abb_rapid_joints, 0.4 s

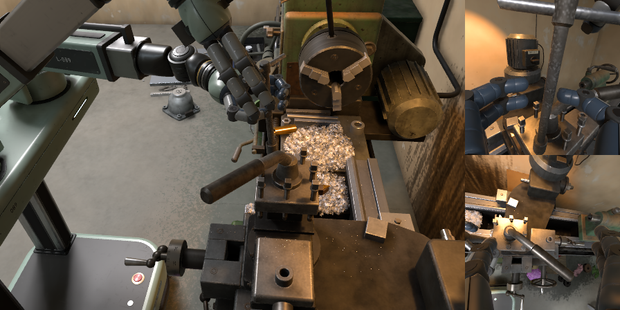R joints 0 126 153 -12 -89 76, 658 -222 724, 58 -21 -78, 7 -95 30, 126, tips 0 -70 147, 12 74 147, -12 74 147. L joints -18 95 50 78 -21 13, 687 -126 621, 78 -62 0, -62 -78 0, 32, tips 0 25 129, 12 -24 131, -12 -24 131. Torso joints 632. Camera 682 -690 1024, -10 73 -67, 99 11 -3
T_ROB_R: MoveAbsJ [0.1,125.8,153.3,-11.9,-89.1,76.4], vmax, fine, tool0;
T_ROB_R: g_MoveTo 126.1;
T_ROB_R: Set_thumb [0.0,-69.7,147.1];
T_ROB_R: Set_index [11.5,73.7,146.7];
T_ROB_R: Set_middle [-11.5,73.7,146.7];
T_ROB_L: MoveAbsJ [-17.9,95.0,50.0,77.9,-21.2,13.0], vmax, fine, tool0;
T_ROB_L: g_MoveTo 32.2;
T_ROB_L: Set_thumb [0.0,25.3,129.5];
T_ROB_L: Set_index [11.5,-23.7,130.6];
T_ROB_L: Set_middle [-11.5,-24.3,131.0];
Set_torso [632.1];

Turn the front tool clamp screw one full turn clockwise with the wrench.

T_ROB_R: MoveAbsJ [-4.2,126.5,145.2,-14.4,-90.7,79.3], vmax, fine, tool0;
T_ROB_R: Set_thumb [0.0,-76.5,144.7];
T_ROB_R: Set_index [11.5,73.6,146.8];
T_ROB_R: Set_middle [-11.5,73.6,146.8];
T_ROB_L: MoveAbsJ [-17.1,95.2,51.5,77.7,-23.3,13.5], vmax, fine, tool0;
T_ROB_L: g_MoveTo 32.3;
T_ROB_L: Set_thumb [0.0,25.4,129.8];
T_ROB_L: Set_index [11.5,-24.5,130.5];
T_ROB_L: Set_middle [-11.5,-24.6,131.0];
